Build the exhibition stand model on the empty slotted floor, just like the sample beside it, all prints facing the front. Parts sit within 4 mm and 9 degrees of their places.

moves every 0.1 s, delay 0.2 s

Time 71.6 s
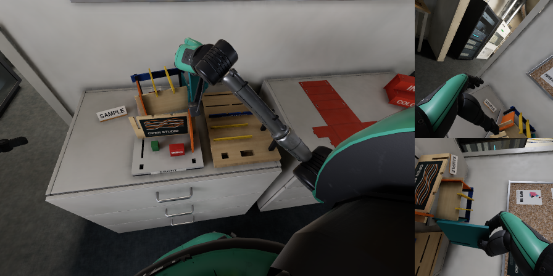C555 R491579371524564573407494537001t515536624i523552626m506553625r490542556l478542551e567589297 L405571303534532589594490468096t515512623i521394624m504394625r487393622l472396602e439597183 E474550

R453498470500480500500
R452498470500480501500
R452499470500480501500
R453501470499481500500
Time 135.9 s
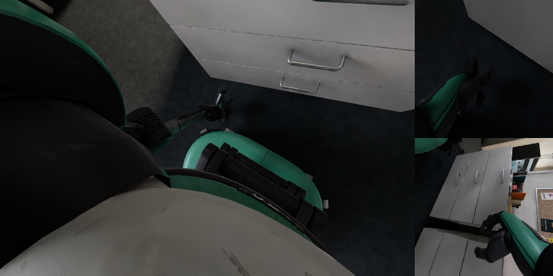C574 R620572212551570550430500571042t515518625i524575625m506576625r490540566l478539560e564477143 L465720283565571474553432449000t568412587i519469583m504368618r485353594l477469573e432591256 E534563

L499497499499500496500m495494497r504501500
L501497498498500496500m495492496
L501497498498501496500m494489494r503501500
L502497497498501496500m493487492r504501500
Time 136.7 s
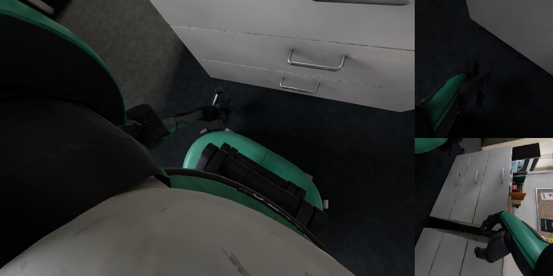C574 R620572212551570550430500571042t515518625i524575625m506576625r490540566l478539560e564477143 L464720284568569475551431448000t568412587i519469583m504372621r490354593l477469573e432591259 E534563

Lm496484489
L503496496r504502500
L503495497r504502500
Lr504502500
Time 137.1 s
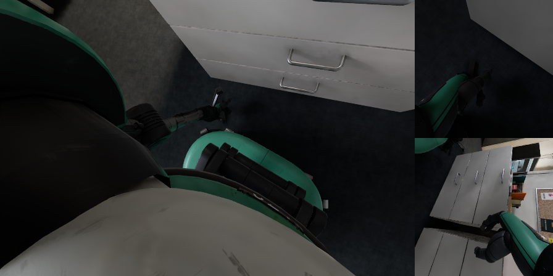C574 R620572212551570550430500571042t515518625i524575625m506576625r490540566l478539560e564477143 L464720284567570475551432448000t568412587i519469583m504373620r491354592l477469573e432591259 E534563

L502495498r504502501
Lm496487492r504502501
Lr504502501
Lm496491494r504503501
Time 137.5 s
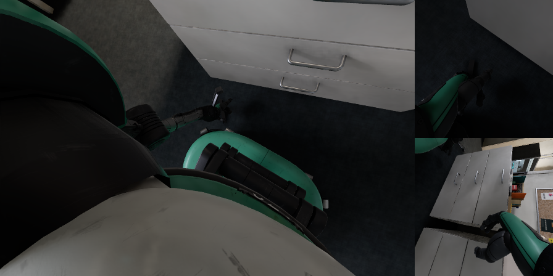C574 R620572212551570550430500571042t515518625i524575625m506576625r490540566l478539560e564477143 L464720283568568474550430449000t568412587i519469583m504369618r493353588l477469573e431590258 E534563

L500497499m496493496r503502501
Lm497495498r503502500
Lm497498500
Lm499501502
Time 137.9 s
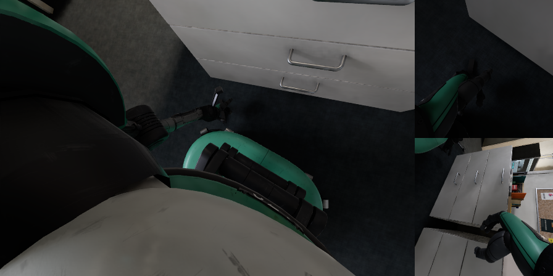C574 R620572212551570550430500571042t515518625i524575625m506576625r490540566l478539560e564477143 L465719283569567473549429449000t568412587i519469583m503365616r496354587l477469573e430590257 E534563

L499495499m500504503
L500489499m502506503
L500484499m502504501e476493488
L500483500m501500499
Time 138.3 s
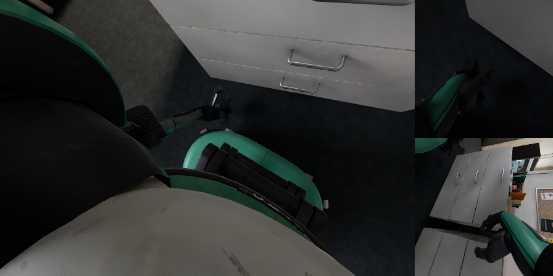C574 R620572212551570550430500571042t515518625i524575625m506576625r490540566l478539560e564477143 L464718283569567473549429449000t568412587i519469583m502368619r497355588l477469573e427590256 E534563

L500484499
L500485500m500498499
L500489500
hold
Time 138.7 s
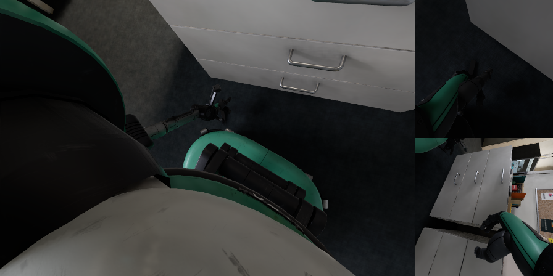C574 R620572212551570550430500571042t515518625i524575625m506576625r490540566l478539560e564477143 L465712283569567473549429450000t568412587i519469583m504369619r497355588l477469573e420587250 E534563

hold
hold
Li500499503
Lt499496497i501488520m500497498r499500500
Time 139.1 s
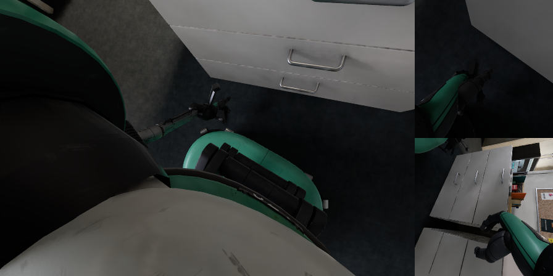C574 R620572212551570550430500571042t515518625i524575625m506576625r490540566l478539560e564477143 L465710283569567473549429450000t568412587i519469583m504369619r497355588l477469573e419587249 E534563

Lt495491493i504444538m500491494r496500503l498496510
Lt491487490i509408522m500486491r492499506l490473530
Lt490488491i506408495m500484488r489498507l484432527
Lt494493495i501445480r491501507l484420505
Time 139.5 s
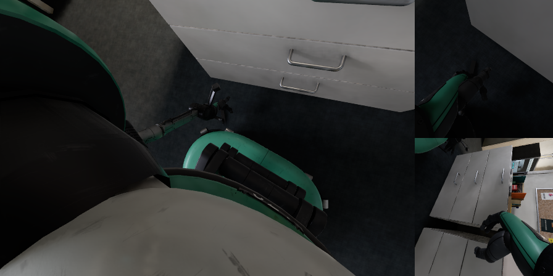C574 R620572212551570550430500571042t515518625i524575625m506576625r490540566l478539560e564477143 L465710283569567473549429450001t565404580i526418622m504360613r493354590l475463586e419587249 E534563

Lt494496498i499480487m500493493r493502505l492437484
Lt496498499i499491492m500496496l499474485
Li500494494r498501501l501492493
Li500495495l501496496
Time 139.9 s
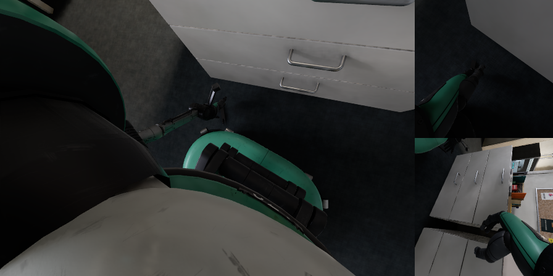C574 R620572212551570550430500571042t515518625i524575625m506576625r490540566l478539560e564477143 L465710283569567473549429450026t557397575i527362603m504349604r484354597l459383591e419587249 E534563

Ll500496496
Li500499499
hold
hold
hold
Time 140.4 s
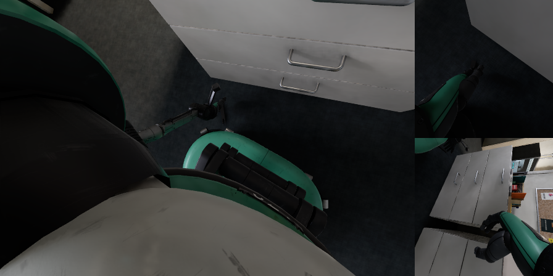C574 R620572212551570550430500571042t515518625i524575625m506576625r490540566l478539560e564477143 L465710283569567473549429450029t555396574i527356597m504347602r482355597l460377585e419587249 E534563

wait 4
Lt501500500
Lt504502502i502499499m501499499
Lt508506504i504498498m501498498r499499499l498499499
Lt509510507i506498497m501497497r497498498l496500498
Lt507510508i506499498m501497497r495497497l493499497
Lt504507506r496498497l492499497
Lt503505504
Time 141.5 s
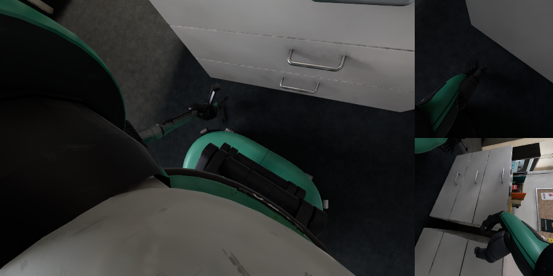C574 R620572212551570550430500571042t515518625i524575625m506576625r490540566l478539560e564477143 L465710283569567473549429450041t564405581i533355595m505343598r480353595l456378586e419587249 E534563

Lt502504503
Lt501504503
Lt502503502m499505507
Lm499509510
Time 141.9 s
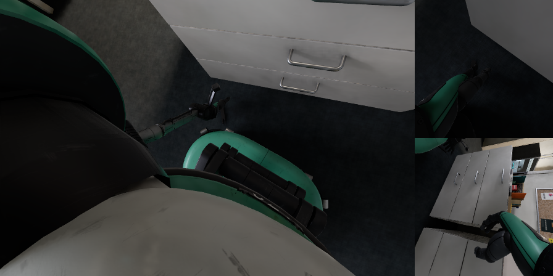C574 R620572212551570550430500571042t515518625i524575625m506576625r490540566l478539560e564477143 L465710283569567473549429450046t567411586i535354594m505344599r478355597l451376582e419587249 E534563

hold
Lm499503503
Lm499498497
hold
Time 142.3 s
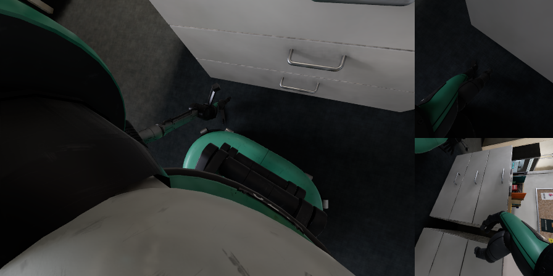C574 R620572212551570550430500571042t515518625i524575625m506576625r490540566l478539560e564477143 L465710283569567473549429450042t568412587i535354594m504355612r478355597l451376582e419587249 E534563

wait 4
L500501500501500501500
L500504499503500501500
L500506498504501502500
L500507498504501502500
L501507498504501503500
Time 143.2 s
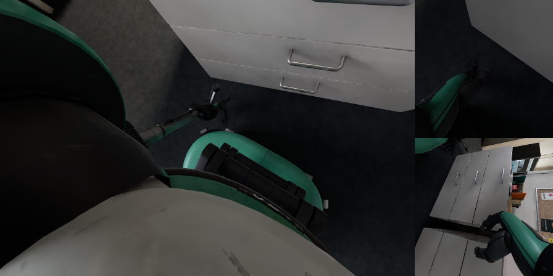C574 R620572212551570550430500571042t515518625i524575625m506576625r490540566l478539560e564477143 L464711283569568474549430448042t568412587i535354594m504355612r478355597l451376582e420587248 E534563

L501507498505501503500
L501506498504501503500
L500505499503501502500
L500503499502501501500
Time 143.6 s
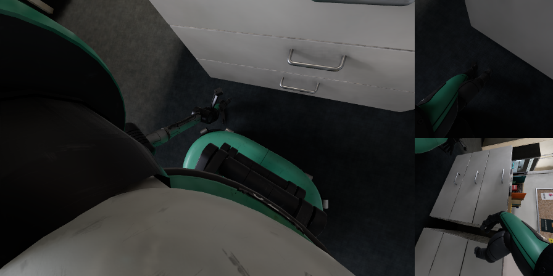C574 R620572212551570550430500571042t515518625i524575625m506576625r490540566l478539560e564477143 L465714282566572477551436443042t568412587i535354594m504355612r478355597l451376582e425589246 E534563

hold
hold
hold
hold
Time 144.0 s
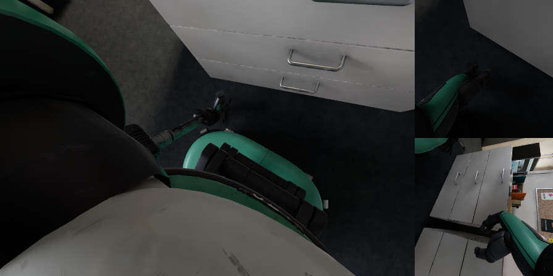C574 R620572212551570550430500571042t515518625i524575625m506576625r490540566l478539560e564477143 L465715282565573478551438441042t568412587i535354594m504356612r478355597l451376582e426589246 E534563

Lm500498498
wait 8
Li490511513m500497497l512507510
Li489509511l512505508
Li491512513l511504506
Li497514511l503510509
Li499515511l498513510
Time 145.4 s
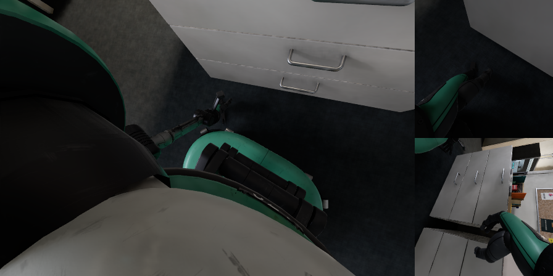C574 R620572212551570550430500571042t515518625i524575625m506576625r490540566l478539560e564477143 L465715282565573478551438441038t568412587i525363604m504355611r478355597l461381590e426589246 E534563

Li500515510l497513509
Li499516508l499514508
Li499516507l502514506
Li499517506l503514506
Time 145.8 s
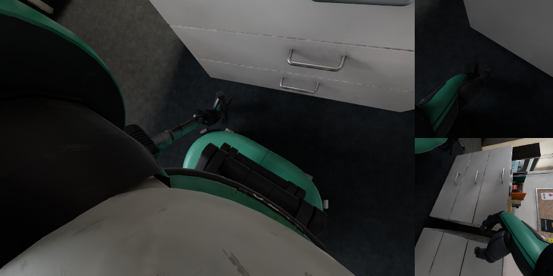C574 R620572212551570550430500571042t515518625i524575625m506576625r490540566l478539560e564477143 L465715282565573478551438441030t568412587i524380617m504355611r478355597l461395600e426589246 E534563

Li499517505l503514504
Li499517503l503514503
Li499518502l503514502
Li499517501
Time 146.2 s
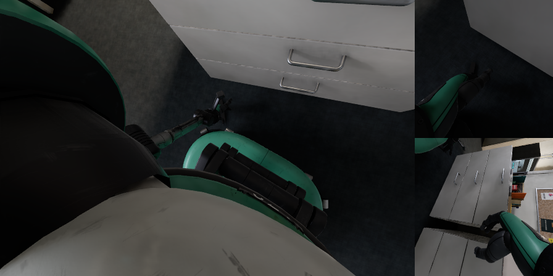C574 R620572212551570550430500571042t515518625i524575625m506576625r490540566l478539560e564477143 L465715282565573478551438441019t568412587i522402625m504355611r478355597l464413608e426589246 E534563

Li499515500m500499499
Li500510499m500505505l500502500
hold
hold
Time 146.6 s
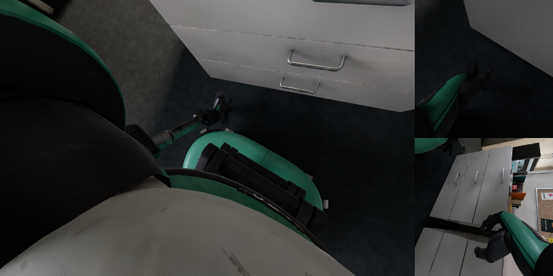C574 R620572212551570550430500571042t515518625i524575625m506576625r490540566l478539560e564477143 L465715282565573478551438441008t568412587i521423626m504355611r478355597l467424609e426589246 E534563

hold
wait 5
Lm500495496
Lm500503502
Lm500504503
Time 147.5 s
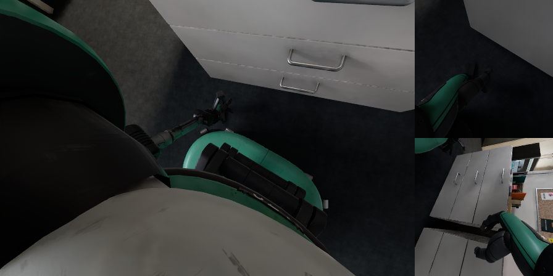C574 R620572212551570550430500571042t515518625i524575625m506576625r490540566l478539560e564477143 L465715282565573478551438441003t568412587i521426626m504361617r478355597l466425609e426589246 E534563

Lm500507505
Lm500506504
Lm500505503
Lm500504502
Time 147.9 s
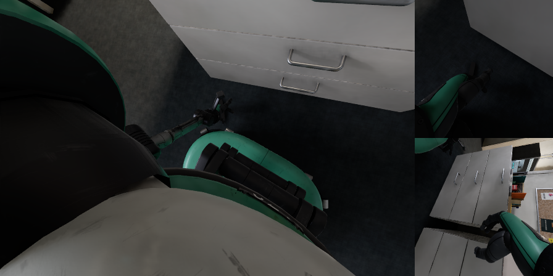C574 R620572212551570550430500571042t515518625i524575625m506576625r490540566l478539560e564477143 L465715282565573478551438441001t568412587i521426626m504365620r478354597l466425609e426589246 E534563

Lm500504501
Lm500504501
Lm500505502
Lm500507502
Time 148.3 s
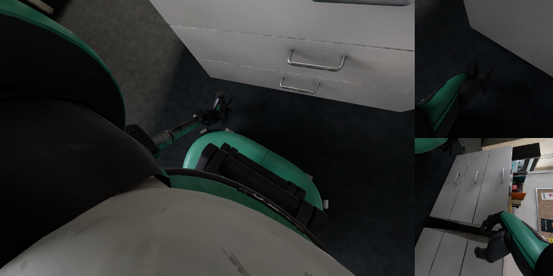C574 R620572212551570550430500571042t515518625i524575625m506576625r490540566l478539560e564477143 L465715282565573478551438441000t568412587i521426626m504372623r478354597l466425609e426589246 E534563

Lm500507502
Lm500506501
L501500500500501499500m500506501
L500499499499503497500m500506501
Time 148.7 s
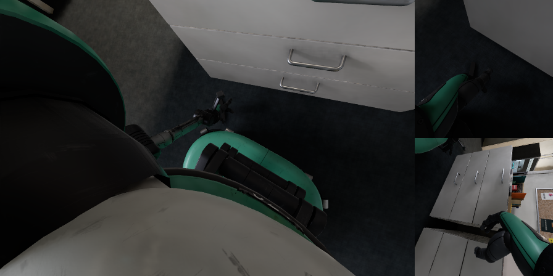C574 R620572212551570550430500571042t515518625i524575625m506576625r490540566l478539560e564477143 L465715282565573478551438441000t568412587i521426626m504381625r478354597l466425609e426589246 E534563

L496498499498505496500m500506501
L494498498498506496500m500506500
L496498498498506496500m500505500
L498497497498506495500m500505499
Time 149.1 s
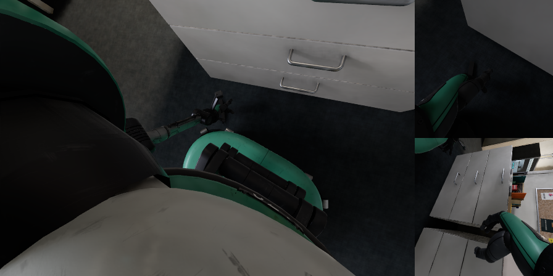C574 R620572212551570550430500571042t515518625i524575625m506576625r490540566l478539560e564477143 L464715281566570473545434439000t568412587i521426626m504388626r478354596l466425609e421588253 E534563

L499498497498505496500m500505499
L501499496498505496500m500505499e498494539
L498498496498504497500e503494541
L491498499498504498500m500501500e504493537
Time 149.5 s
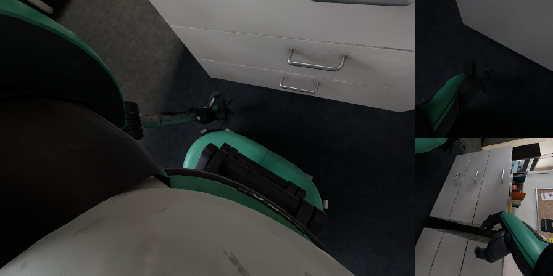C574 R620572212551570550430500571042t515518625i524575625m506576625r490540566l478539560e564477143 L464714279568566467537431438000t568412587i521426626m504395625r478354596l466425609e418586265 E534563

L490498499498503498500e505495525
L495498497498504497500e507498517
L495499495498505497500e509499513
L495500496498506496500
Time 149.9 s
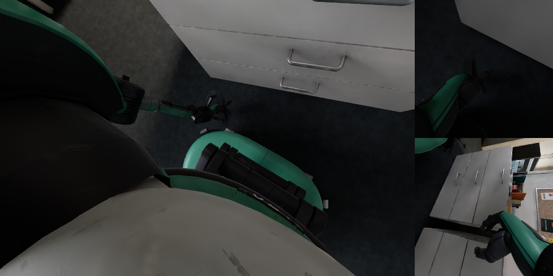C574 R620572212551570550430500571042t515518625i524575625m506576625r490540566l478539560e564477143 L460713279568563463532428438000t568412587i521426626m504396625r478354596l466425609e420584277 E534563

L496501496498506496500
L498503499
L499504498499502499500
L500505499
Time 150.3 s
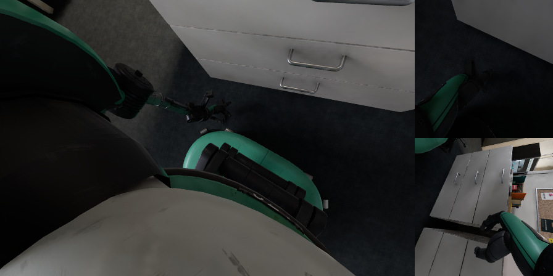C574 R620572212551570550430500571042t515518625i524575625m506576625r490540566l478539560e564477143 L459714278568559457524426437000t568412587i521426626m504396625r478354596l466425609e425585279 E534563

L500505499
L501504500
L500503500
L500502500
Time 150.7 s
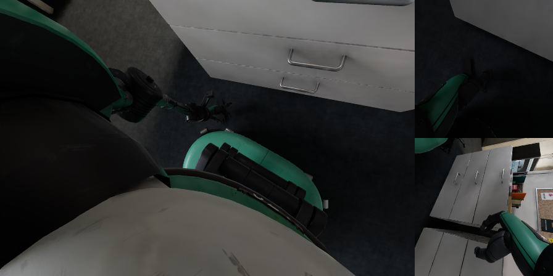C574 R620572212551570550430500571042t515518625i524575625m506576625r490540566l478539560e564477143 L459716278568558456523426437000t568412587i521426626m504396625r478354596l466425609e429587277 E534563

L499502499
L500502499
L501502499
L500501500
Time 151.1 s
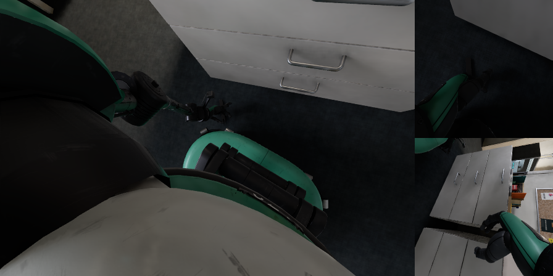C574 R620572212551570550430500571042t515518625i524575625m506576625r490540566l478539560e564477143 L459716278568558456523426437000t568412587i521426626m504396625r478354596l466425609e431588275 E534563

hold
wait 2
L500500500
L500501500
hold
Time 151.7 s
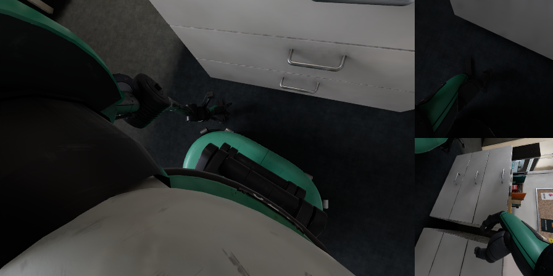C574 R620572212551570550430500571042t515518625i524575625m506576625r490540566l478539560e564477143 L459717278568558456523426437000t568412587i521426626m504396625r478354596l466425609e432588274 E534563

hold
hold
hold
L500501500
hold
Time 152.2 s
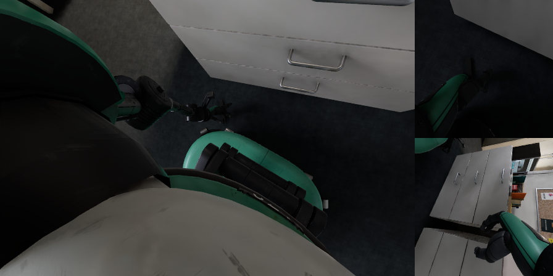C574 R620572212551570550430500571042t515518625i524575625m506576625r490540566l478539560e564477143 L459717278568558456523426437000t568412587i521426626m504396625r478354596l466425609e433588273 E534563

L500501500
L500499500
hold
hold
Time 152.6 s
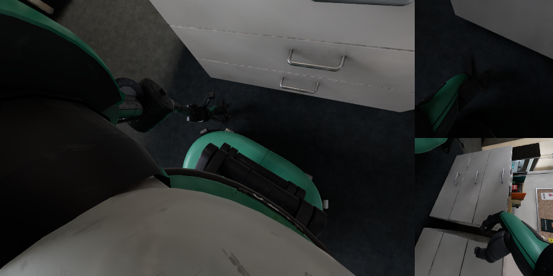C574 R620572212551570550430500571042t515518625i524575625m506576625r490540566l478539560e564477143 L458718278567561457525427436000t568412587i521426626m504396625r480356599l466425609e434589272 E534563

hold
hold
hold
L501496500
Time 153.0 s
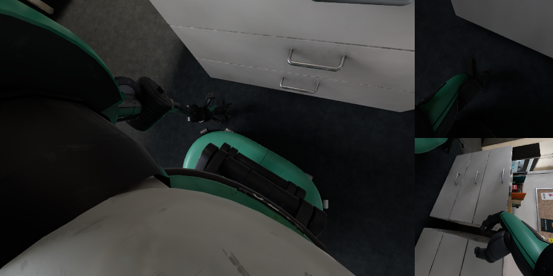C574 R620572212551570550430500571042t515518625i524575625m506576625r490540566l478539560e564477143 L458718278567561457526427436000t568412587i521426626m504396625r480356599l466425609e433589273 E534563

L501495500498500496500
hold
L501495500
hold
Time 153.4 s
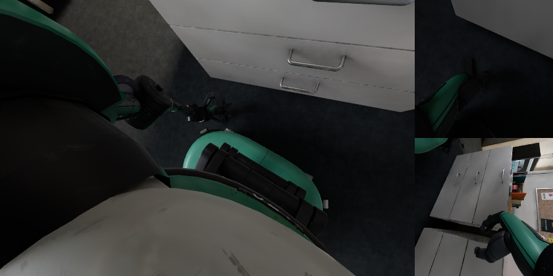C574 R620572212551570550430500571042t515518625i524575625m506576625r490540566l478539560e564477143 L458718278568560457525426437000t568412587i521426626m504396625r479355597l466425609e433588274 E534563

L501497500
hold
hold
hold
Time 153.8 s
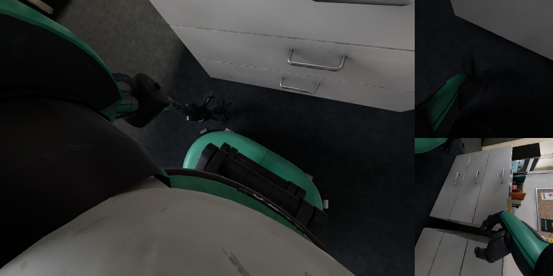C574 R620572212551570550430500571042t515518625i524575625m506576625r490540566l478539560e564477143 L459717278568558456524426438000t568412587i521426626m504396625r478354596l466425609e432588274 E534563

hold
Li500499500r499497496
Lt499498498i500490500m500497500
Lt496493494i502467496m500486498r500498497l499496500
Lt495490492i504449486m500466489r503500500l498483497
Lt494489490i505445474m500459481r504502502l496470491
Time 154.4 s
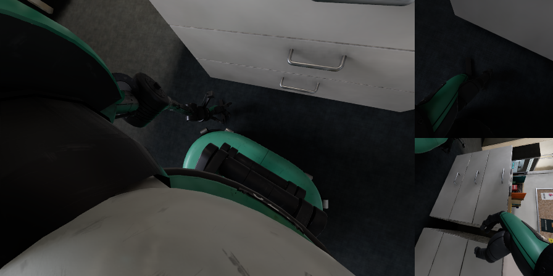C574 R620572212551570550430500571042t515518625i524575625m506576625r490540566l478539560e564477143 L459716278569558456524425438000t567410585i522414626m504392625r477352593l466424609e432588275 E534563

Lt492491494i503467480m500471484r504503504l496464482
Lt491494497i501486488m500487490l496470480
Li501493493m499495496r503502503l498483486
Lt497498499i501494494m498494494r504503504l499492493
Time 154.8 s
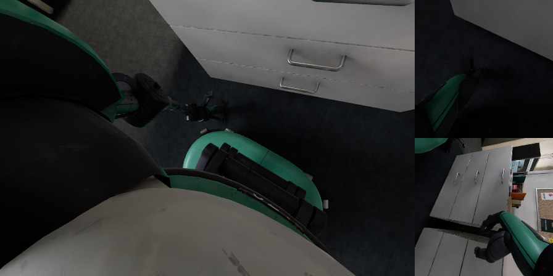C574 R620572212551570550430500571042t515518625i524575625m506576625r490540566l478539560e564477143 L459716278569558456523425438024t559398576i526362603m506355610r480352594l461386593e432588275 E534563

Lm497493493r504504505l500497497
Lm496491491r504505506
Lt501500500m496490489r505505506l499498498
Lm495490489r505506507l499498498
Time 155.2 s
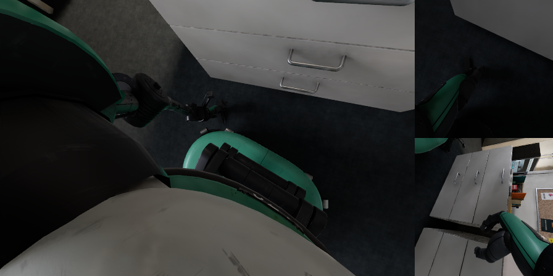C574 R620572212551570550430500571042t515518625i524575625m506576625r490540566l478539560e564477143 L459717278568558456524426437026t556396575i527356597m507353609r480352594l461378587e432588275 E534563

Lt501500500m494490488r506506508l499498497
Lm493491488r506507508
Lm492493490r506505506
Lr507505505l500499499
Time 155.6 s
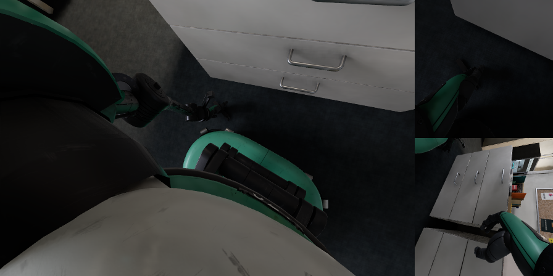C574 R620572212551570550430500571042t515518625i524575625m506576625r490540566l478539560e564477143 L459717278568558456524426437031t557397575i527356597m508345600r480355598l460378586e432588275 E534563

Lt498499500m491496494l500498498
Lm492500499r507503502
Lm492502502r506501500l500498498
L500498499t501500500m493503504
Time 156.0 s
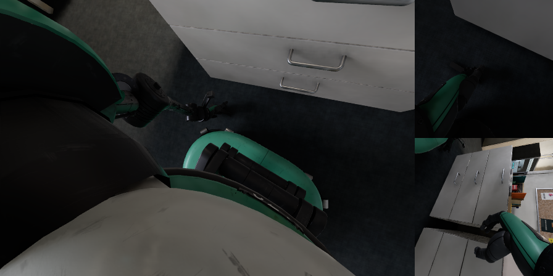C574 R620572212551570550430500571042t515518625i524575625m506576625r490540566l478539560e564477143 L459717278568558456524426437033t556396575i527356597m505339592r483361603l460377585e432588275 E534563

L500497499m494504506
L500496500m495505507r503496497
L500495500r502495495
L499494500t499500500m498505507r501494495
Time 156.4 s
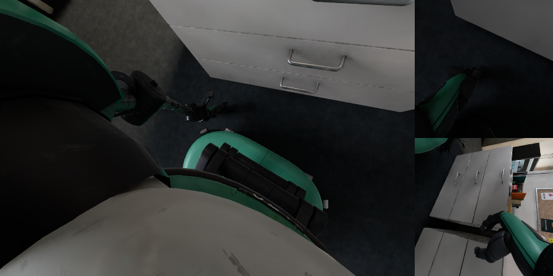C574 R620572212551570550430500571042t515518625i524575625m506576625r490540566l478539560e564477143 L459716278569558456524426438033t557396574i527356597m501340593r485364605l460376585e430587276 E534563

L500493500m498506508r501492493
L500491500m499506508r500493493
L499490500m500505506r499492491
L499489500m500505505r499495493
